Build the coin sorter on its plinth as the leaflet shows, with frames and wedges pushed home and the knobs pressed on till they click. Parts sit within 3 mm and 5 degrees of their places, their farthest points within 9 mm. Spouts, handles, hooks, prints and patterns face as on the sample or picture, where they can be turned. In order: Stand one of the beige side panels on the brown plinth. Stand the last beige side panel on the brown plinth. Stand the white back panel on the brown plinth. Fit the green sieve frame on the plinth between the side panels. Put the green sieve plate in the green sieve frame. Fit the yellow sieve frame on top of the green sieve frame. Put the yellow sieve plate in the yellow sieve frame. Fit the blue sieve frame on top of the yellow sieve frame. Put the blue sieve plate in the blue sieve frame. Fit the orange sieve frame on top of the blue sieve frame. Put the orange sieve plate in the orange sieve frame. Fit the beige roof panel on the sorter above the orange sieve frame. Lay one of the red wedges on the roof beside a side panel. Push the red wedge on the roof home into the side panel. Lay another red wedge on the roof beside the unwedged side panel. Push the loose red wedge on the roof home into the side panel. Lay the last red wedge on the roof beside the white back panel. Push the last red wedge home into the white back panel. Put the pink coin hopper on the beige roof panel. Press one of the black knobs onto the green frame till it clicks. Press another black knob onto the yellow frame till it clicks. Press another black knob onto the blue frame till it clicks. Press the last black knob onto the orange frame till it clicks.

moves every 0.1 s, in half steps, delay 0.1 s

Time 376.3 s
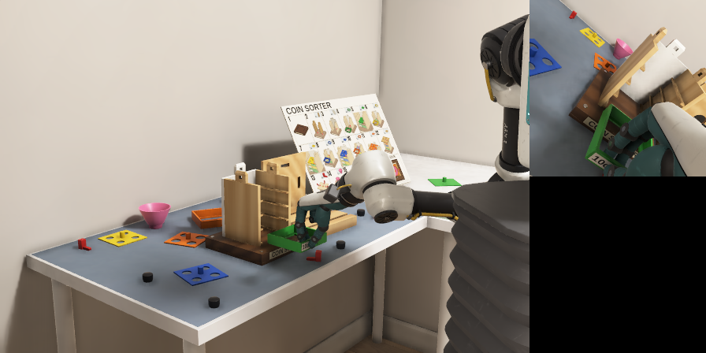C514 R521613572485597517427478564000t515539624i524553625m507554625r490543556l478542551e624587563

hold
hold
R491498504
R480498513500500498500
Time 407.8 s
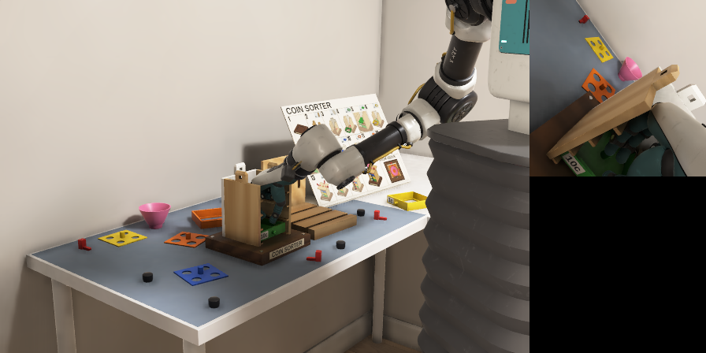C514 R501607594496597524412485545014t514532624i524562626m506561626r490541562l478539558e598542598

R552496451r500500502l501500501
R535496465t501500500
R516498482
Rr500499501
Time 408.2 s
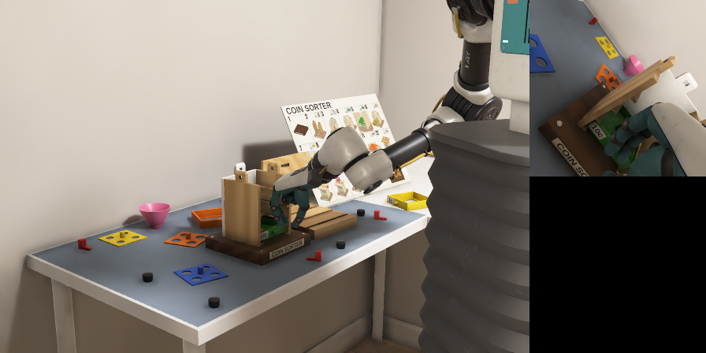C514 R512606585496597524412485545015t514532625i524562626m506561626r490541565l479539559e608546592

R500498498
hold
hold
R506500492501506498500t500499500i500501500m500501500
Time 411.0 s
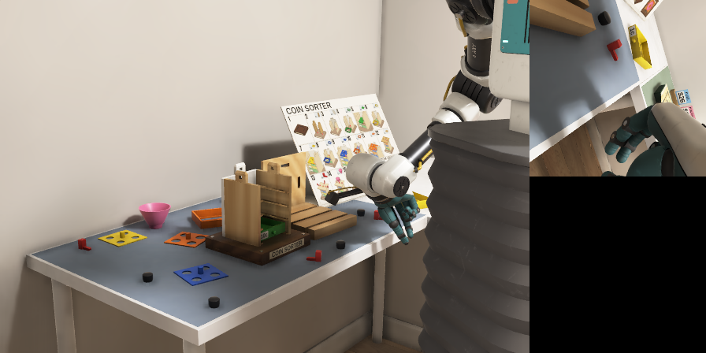C514 R579622607546588492532492594016t515531625i524563626m506562626r490540566l479539559e613533602

R528482600515536494500
R522478602518534496500
R519476604520534497500
R514474608521532501500
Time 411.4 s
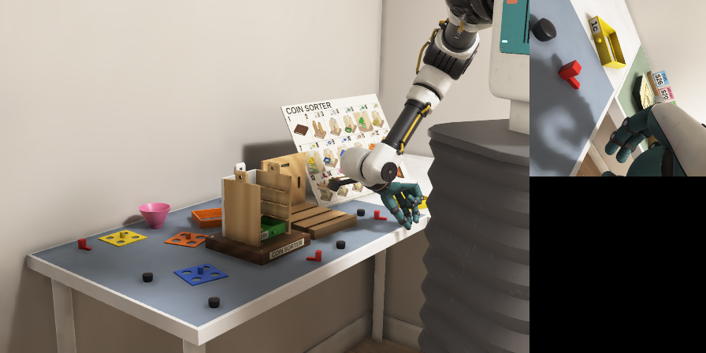C514 R586619627547588489554481582016t515531625i524563626m506562626r490540566l479539559e599517613

R510472611522530505500
R506472610523526509500
R505474606524526513500
R504476602524524521500
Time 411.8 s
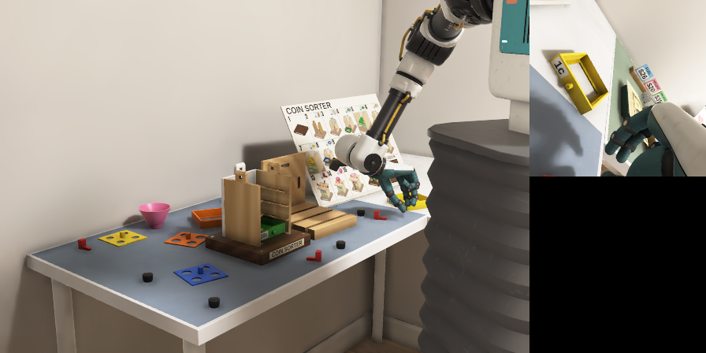C514 R588615650542591493571472564016t515531625i524563626m506562626r490540566l479539559e591511616

R504480596521520526500
R504482585517516529500
R504484575515514527500
R503488555513510520500
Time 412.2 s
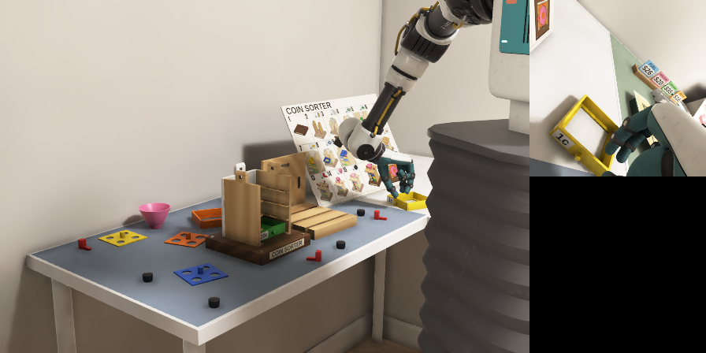C514 R588612673523597502586479547016t515531625i524563626m506562626r490540566l479539559e588509616

R502490534510508514500
R501492512
hold
R499494496
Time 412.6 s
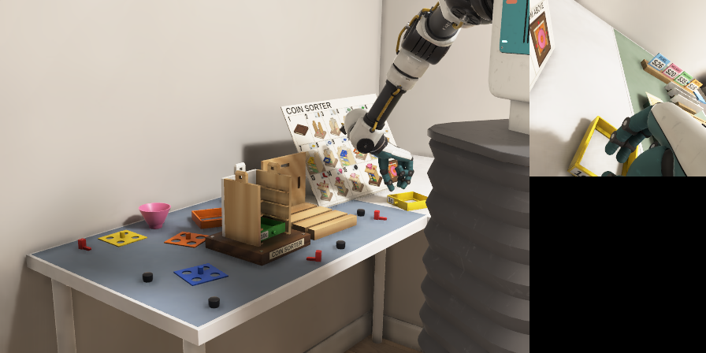C514 R588612680515599506589484542016t515531625i524563626m506562626r490540566l479539559e589510616

hold
hold
hold
hold
R501492494
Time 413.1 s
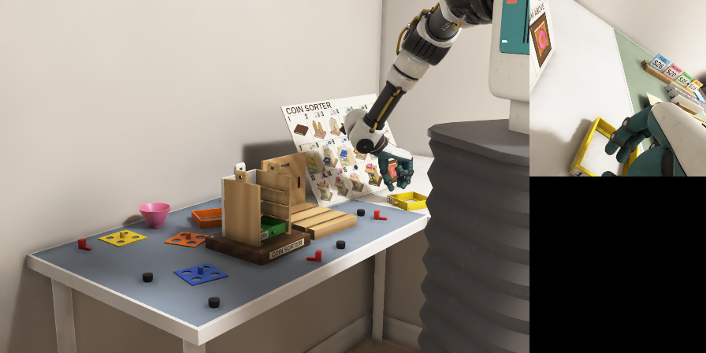C514 R588612681515599506589484542016t515531625i524563626m506562626r490540566l479539559e589511616

R500490492
R500488492
hold
hold
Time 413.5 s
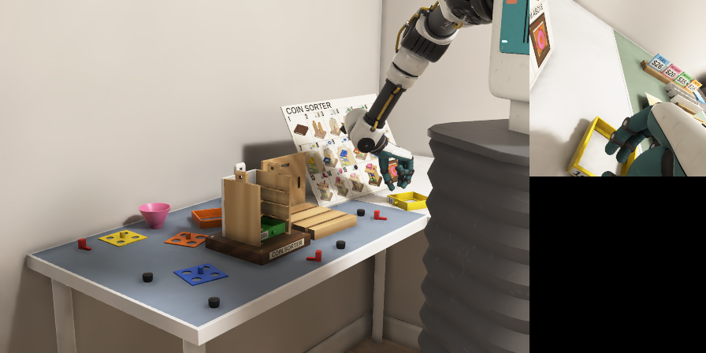C514 R588611680515599506589484542016t515531625i524563626m506562626r490540566l479539559e589509616

hold
R498506499
R494520499
R495530497
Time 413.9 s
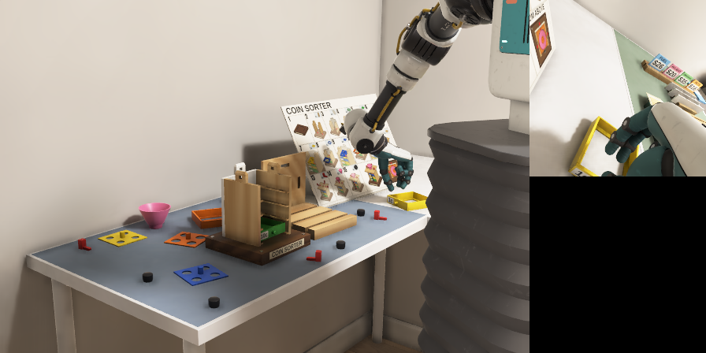C514 R587613681515599506589484542016t515531625i524563626m506562626r490540566l479539559e589511616

R497530497500498500500
R499526496
R501522494
R500512492
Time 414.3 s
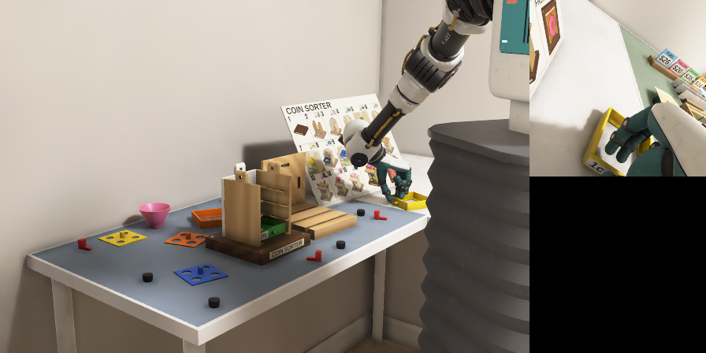C514 R587620681515599505589484543016t515531625i524563626m506562626r490540566l479539559e591525610

hold
hold
R501492496t500506500i500494500m500494500
hold
Ri499493500m500494500
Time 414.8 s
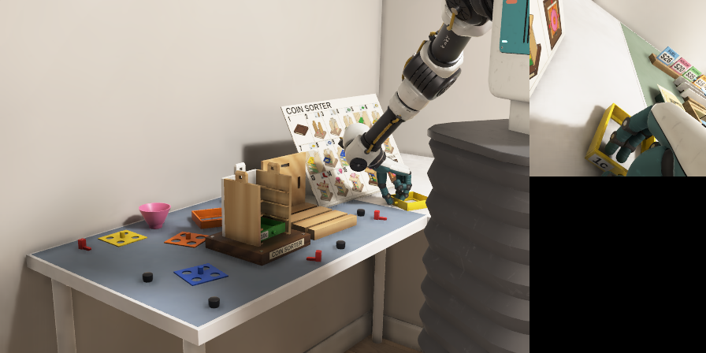C514 R587621681515599506589484543015t515532625i524562626m506562626r490540566l479539559e590529608

Rt500505499i499493499m500494499
Rt500505500i500493500m500494500
hold
Rt500504499i499498499m500499499
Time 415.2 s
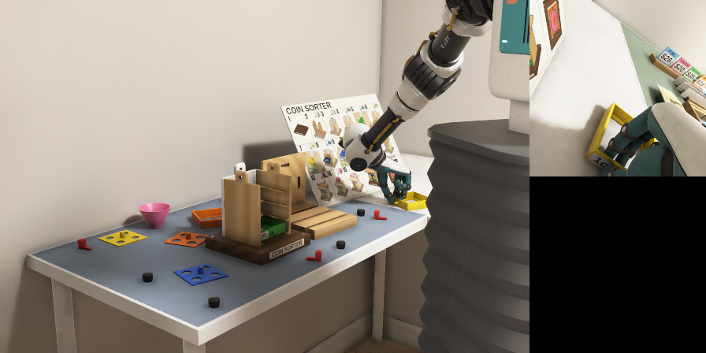C514 R587621681515599506589484543002t515537625i524554626m506554626r490540566l479539559e590528608

Rt501508496i498497497m500498497r500500498l500500498
Rt501512495i498495497m500496496r500500497
Rl501500497
Ri499494498m500494498r500500497
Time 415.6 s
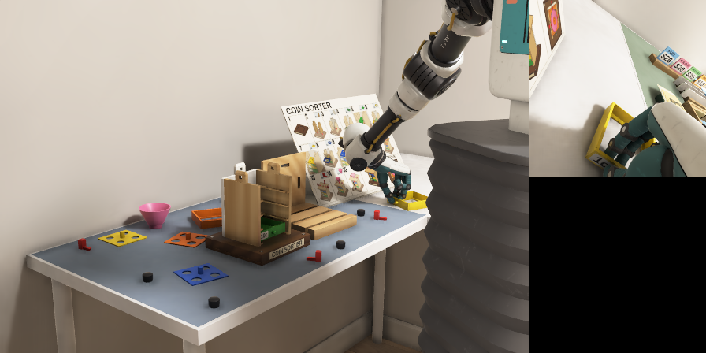C514 R587621681515599506589484543000t515539624i524554625m506554625r490540564l479539558e590528608

Rr500500497l501501497
hold
Rr500500497l500500498
R499484496l500500498
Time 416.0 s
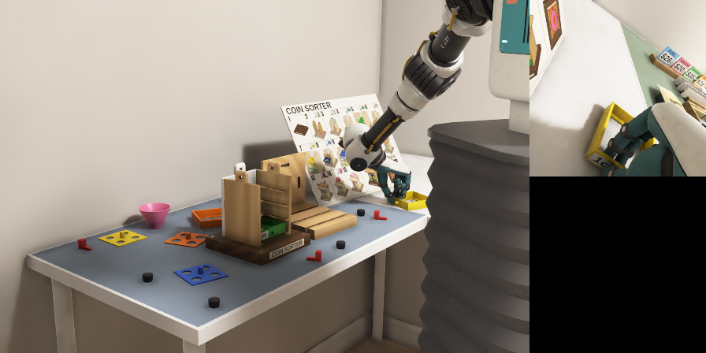C514 R587621681515599506589484543000t515539624i524553625m507553625r491540561l479540555e590528608

R500466498r500501497l500500498
R501452498
R503446495500498498500
R506456492499492494500t502511497m499494497r499501499l500501499
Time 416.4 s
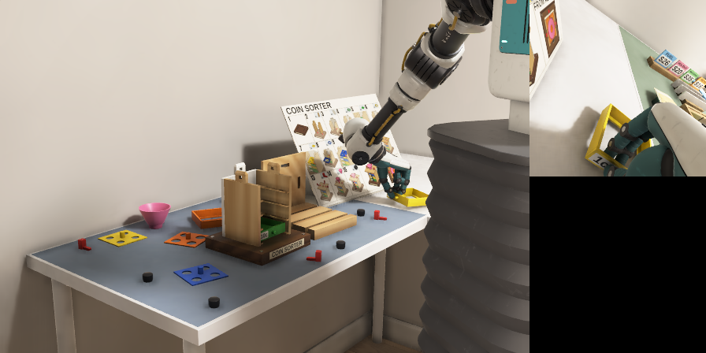C514 R587617681514599506589484543000t515539624i524553625m507554626r491541558l479540553e591521612

R508472492495486489500
R513486493494480483500
R515492494493474479500r500501499l500501499
R517494492492470477500
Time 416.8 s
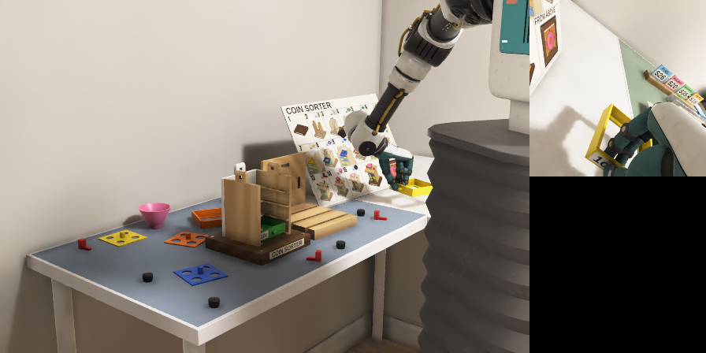C514 R589612681521598505583479551000t515539624i524553625m507554626r490542557l479541552e590512615

R517494492494470475500
R514494490494470475500
R509494487494470475500
R505494488494470475500
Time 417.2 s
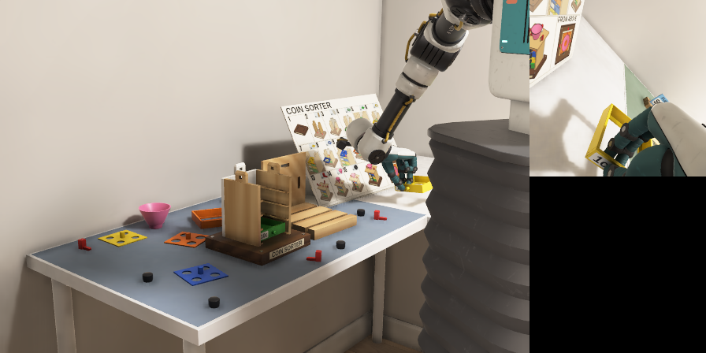C514 R593612680536593506566470568000t515539624i524553625m507554626r490542556l478542551e594514614

R501496485494470477500
R498496484494470477500
R496496482494468477500
R491498480494468477500
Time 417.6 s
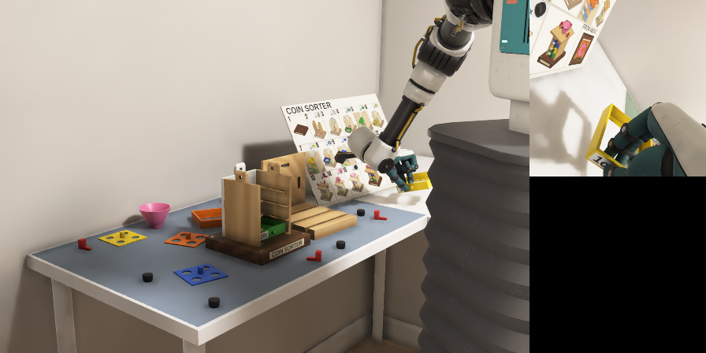C514 R594611678550586511544463582000t515539624i524553625m507554626r490542556l478542551e598517613

R486498477494468477500
R481498474495468479500
R477498471495466479500
R474496467495466481500
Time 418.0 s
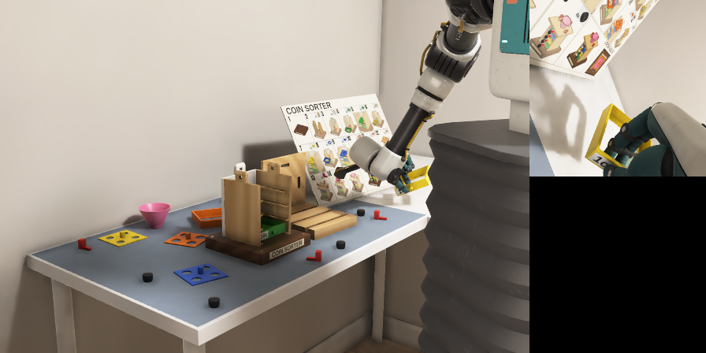C514 R592612674560577521518462591000t515539624i524553625m507554626r490542556l478542551e602520611

R469496464497468480500
R464496459498466482500
R458494454498464482500
R455490449500464484500
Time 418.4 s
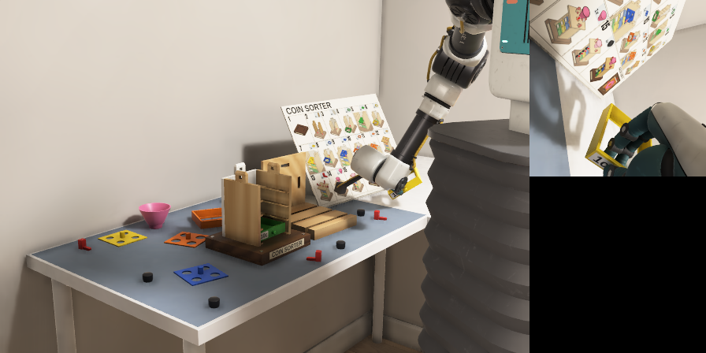C514 R586612668564569534491464593000t515539624i524553625m507554626r490542556l478542551e606523609

R450488446501464485500
R446486439501464487500
R438484429500462492500
R433484417497464497500
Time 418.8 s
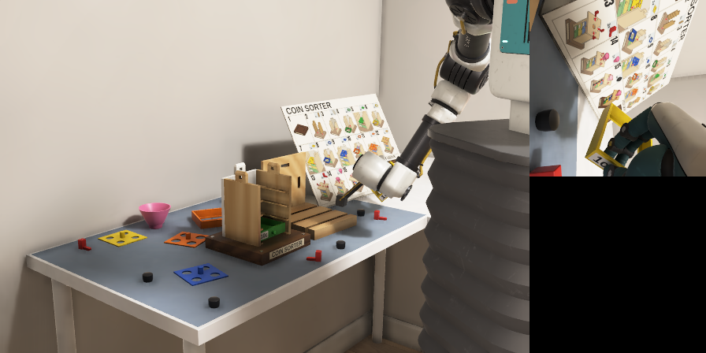C514 R574609656559562552460467585000t515539624i524553625m507554626r490542556l478542551e611527606

R430482414496466501500
R431482410493468506500
R434482407490472509500
R444486402486474510500
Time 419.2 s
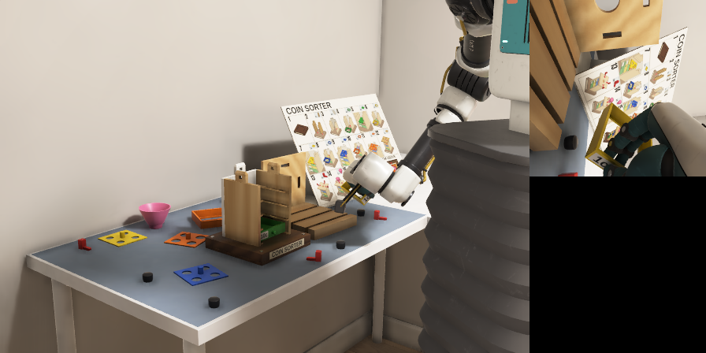C514 R561607641546564561443469576000t515539624i524553625m507554626r490542556l478542551e613530604

R453494398482478510500
R458500395476480512500
R460502392473482515500
R464500393473484515500
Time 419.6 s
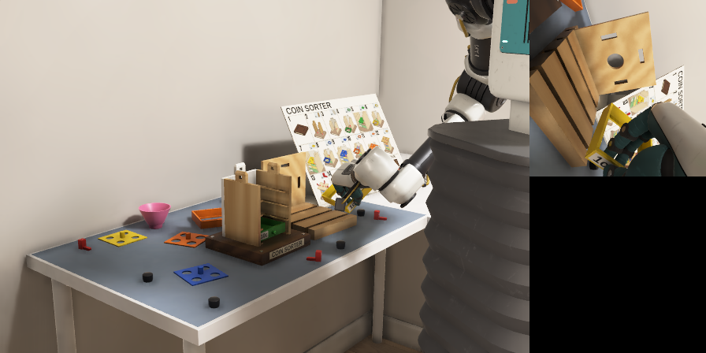C514 R550606621531575559433473569000t515539624i524553625m507554626r490542556l478542551e618535598

R466498393473486515500
R468494391471486515500
R464490393469486518500t503511496m499493496r500501499
R461488398467488518500
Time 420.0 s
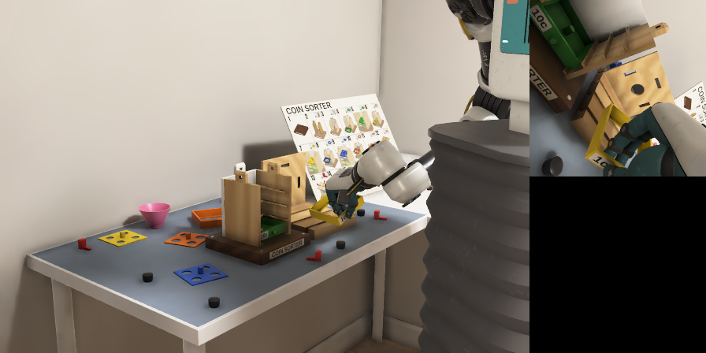C514 R543606599517587546428479567000t515539624i524553625m507554626r490542556l478542551e624543587

R457488405468490520500
R454486412468490522500
R456484420470492522500
R456486438476492518500
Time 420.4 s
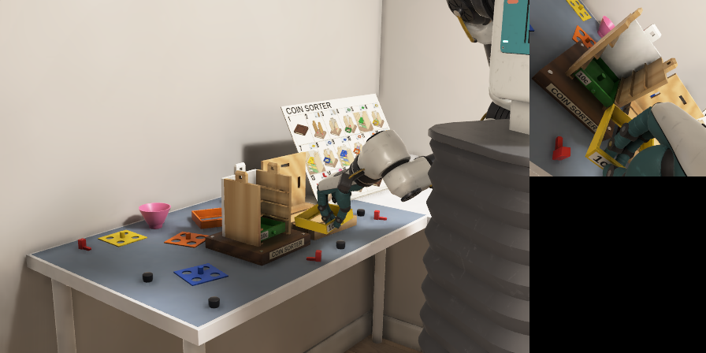C514 R534605579500597526426483565000t516539624i524553625m506553625r490543556l478542551e627550576

R456490461481494515500
R458498489488496509500
R463504509
R473504515499500502500
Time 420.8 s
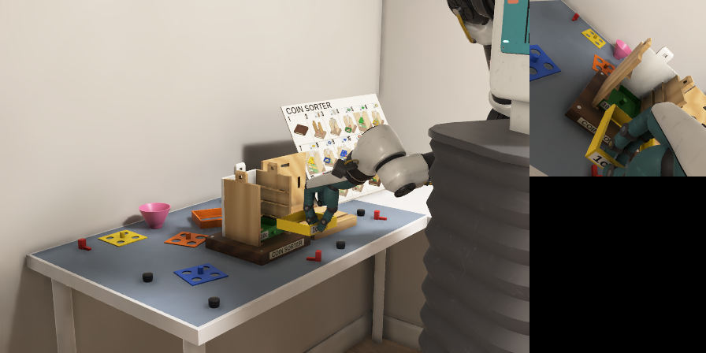C514 R524603570489599511425484564000t516539624i524553625m506553625r490543556l478542551e623553576

hold
R496498499
hold
hold
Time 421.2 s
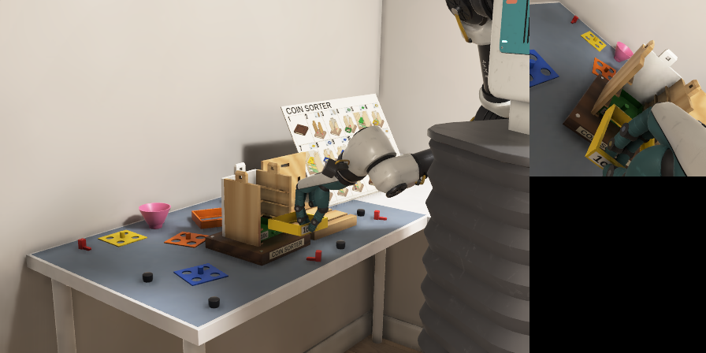C514 R521604572488599511425484564000t516539624i524554625m506553625r490543556l478542551e621552577

hold
hold
R500500500
R498502500
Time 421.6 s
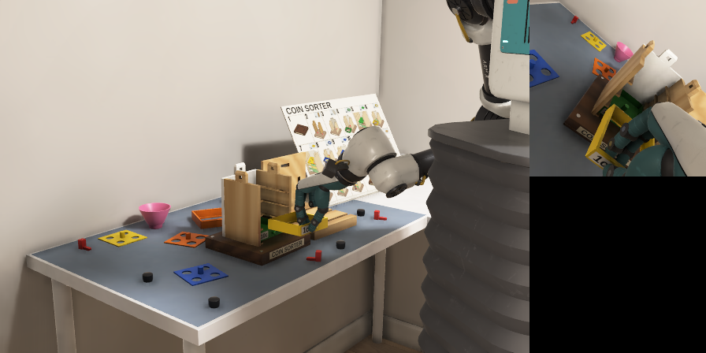C514 R521604572488599511425484564000t516539624i524554625m506553625r490543556l478542551e621553577

hold
hold
Rt501511496m499494497
hold
hold
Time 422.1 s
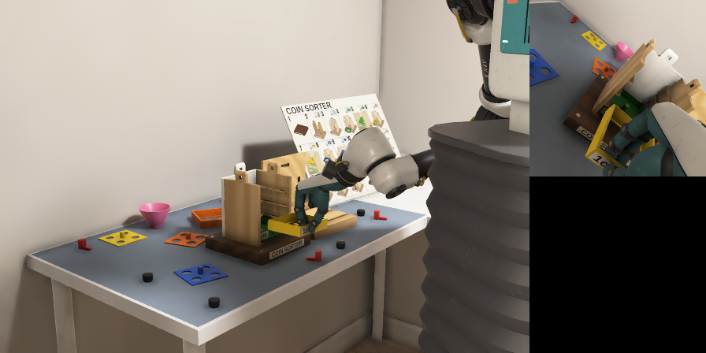C514 R521605572488599511425484564000t516539624i524553625m506553625r490543556l478542551e621552578

R496498499504498499500
R492500502506496501500
R489500505508496500500
R489500507508496500500
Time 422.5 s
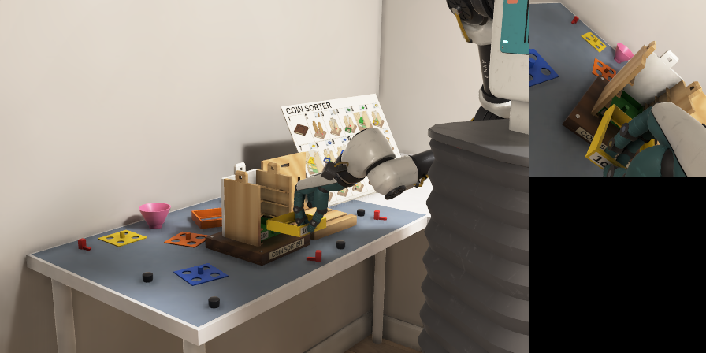C514 R520605573488598513424483563000t515539624i524553625m505553625r490543556l478542551e620553577

R487498507
R485498508
hold
hold
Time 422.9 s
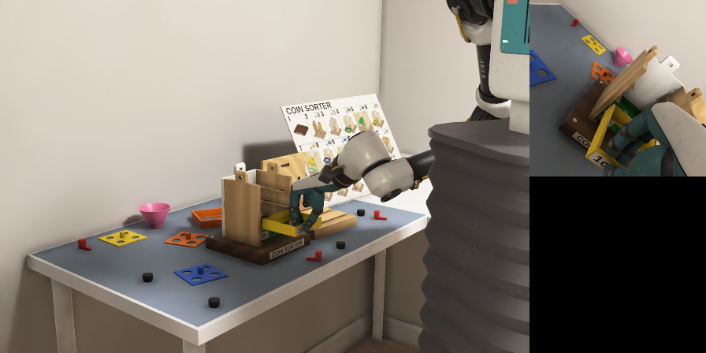C514 R518605575488598516423480561000t515539624i524553625m505553625r490543556l478542551e618553579

hold
hold
hold
R487498507
R474498519500502502500
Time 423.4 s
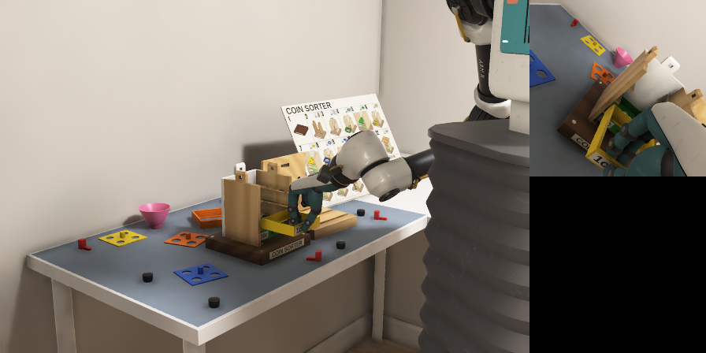C514 R518605575488598516423480561000t515539624i524553625m505553625r490543556l478542551e618553579

R460498530
R453498536
R450498539
R450498539
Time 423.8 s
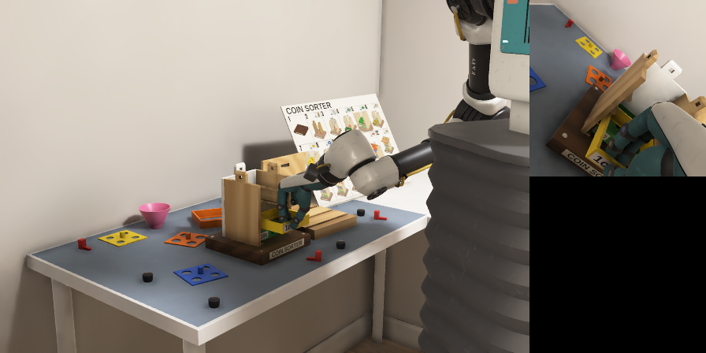C514 R511605581487598516424480562000t515539624i524553625m505553625r490543556l478542551e611551586

R457498535
R463496527
R474498519
R480498513
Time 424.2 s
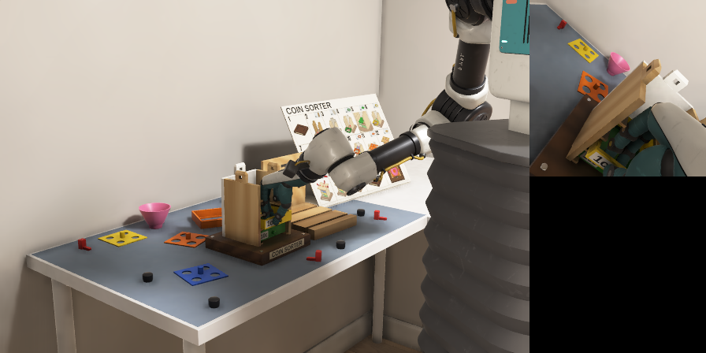C514 R502606588487598516424480562000t515539624i524553625m505553625r490543556l478542551e602548592

hold
hold
hold
hold
hold
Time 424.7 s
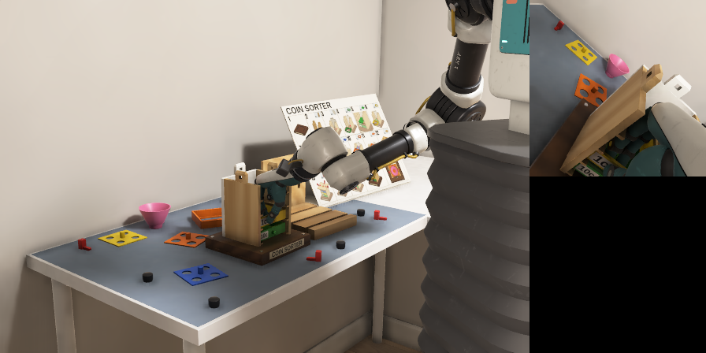C514 R499606590487598516424480562000t515539624i524553625m505553625r490543556l478542551e600547593

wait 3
Rt500505498i499497499m500497499
Rt500499500i500499500m500499500
Rt500498500i500502500m500502500
Rt500496500i500504500m500504500
Rt500495500i500507500m500507500r500499502l500499501
Rt500495500i500506500r500498506l501497503
Rt500498500r500499504l500498505
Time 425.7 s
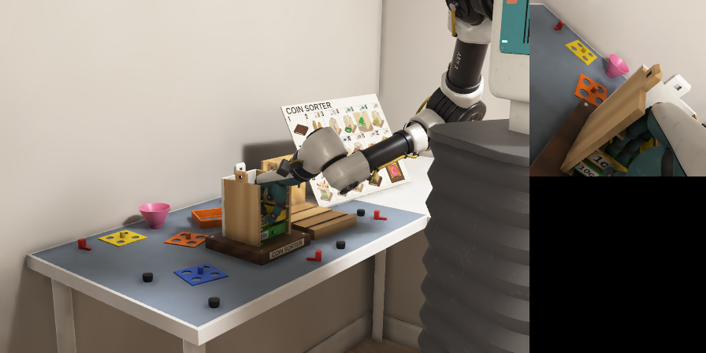C514 R499606590487598516424480562010t515534624i524559626m506559626r490542557l478541551e600547593

Rm501501500r500497504
R500490498r500499505l500500502
R500478498l501500502
R504472493
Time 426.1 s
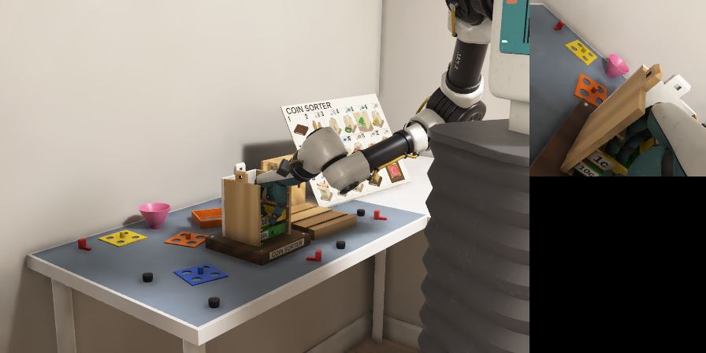C514 R499605590487598516424480562014t515532624i524561626m506561626r490540562l478539556e600547593

R513476485r500500502l500500502
R528482473l500500502
R547488458
R563492446t500497501i500503500m500504500l500500502
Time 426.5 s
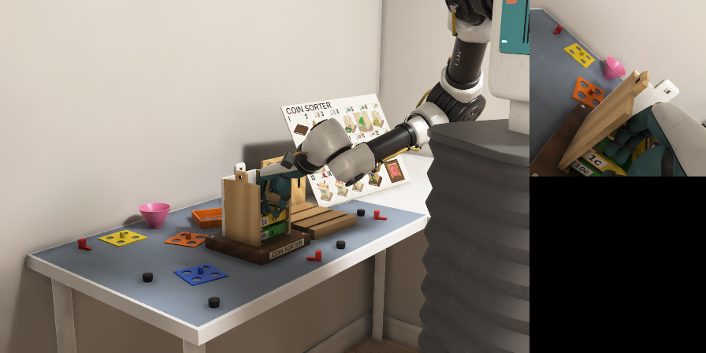C514 R502601588487598516424480562013t515533624i524561626m507561626r490540566l479539558e601544595

R576494439
R584496441t500497500
R587498444
R587498450
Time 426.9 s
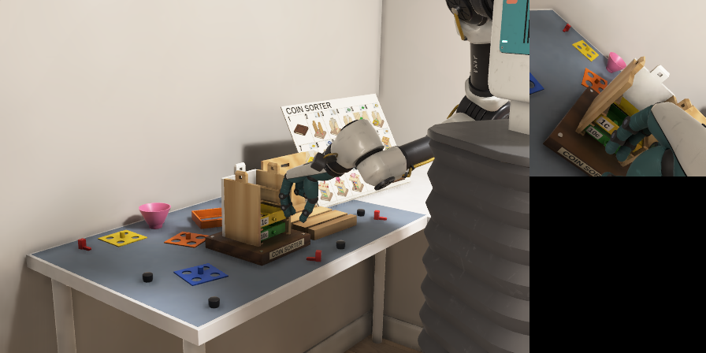C514 R517600577487598516424479562019t515530625i524564626m507564626r490540566l478539560e617550584

R580498454
R563498462
R544500471
R525500484
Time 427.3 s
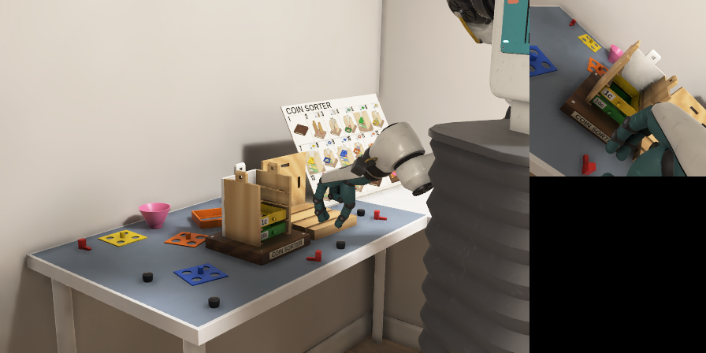C514 R534600568487598517424479562020t515529624i524564626m507565626r490540566l478539560e635550568

hold
R501498498
hold
hold
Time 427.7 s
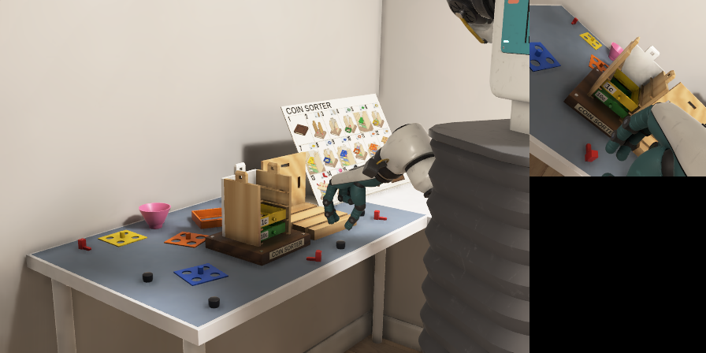C514 R537600566487598516424480562020t515529624i524564626m507565626r490540566l478539560e639549564

B501499501
B504494509
B512483524
B521472541
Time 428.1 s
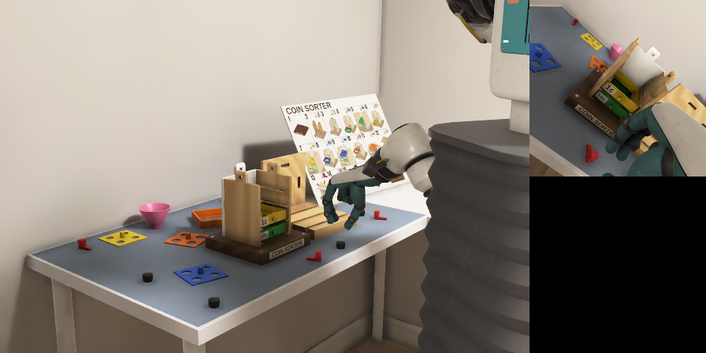C514 R536600566487598516423479561020t515529624i524564626m507565626r490540566l478539560e638549565

B528463555
R487504505 B532458563
B534456566
B533457564
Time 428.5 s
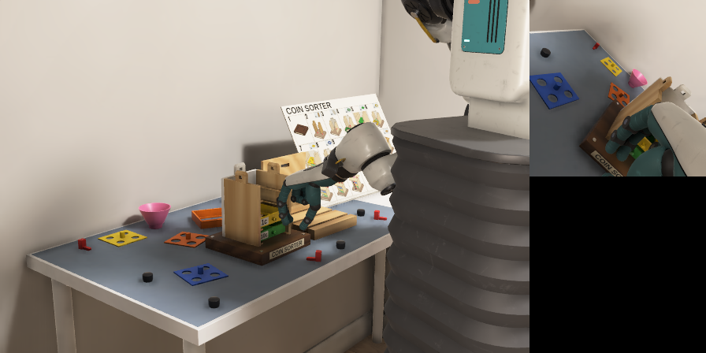C514 R509600564484598514415480548020t515529624i524564626m507565626r490540566l478539560e609549579

B529462557
B523471545
B515481530
B507491514
